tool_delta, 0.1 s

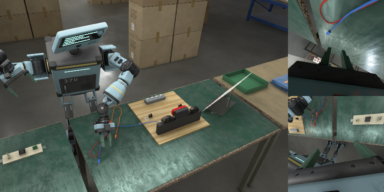R -620 732 1053, 39 91 10, -68 37 -63, 110. L -172 1017 920, 17 69 -71, 83 28 48, 32. Base. Camera 1897, 3 58 81, 100 -4 0

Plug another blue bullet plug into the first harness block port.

R500500500 L505464524505504536500 B500500500
